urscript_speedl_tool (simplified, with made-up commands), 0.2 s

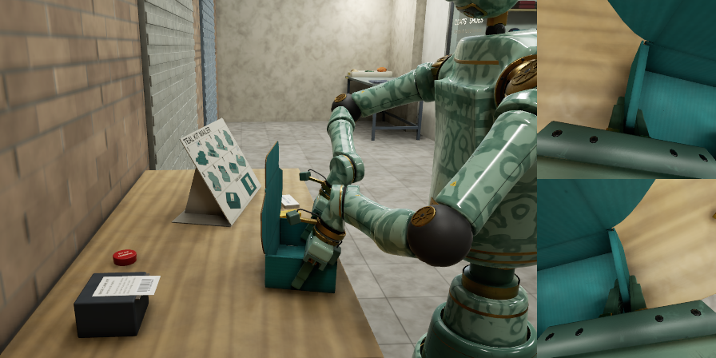R 101 484 1159, -47 88 7, 16 1 99, 12. L 65 500 928, -46 89 6, 15 1 99, 9. Base. Camera 525, 0 27 96, 100 0 0

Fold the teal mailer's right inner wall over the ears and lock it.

right: speedl(in_tool([0.006, 0.003, -0.014, 0.03, -0.01, 0.01]), a=5)
right: rq_move(236)
left: speedl(in_tool([0.000, 0.000, 0.000, 0.00, 0.00, 0.00]), a=5)
left: rq_move(255)
set_base([0.000, 0.000, 0.00])
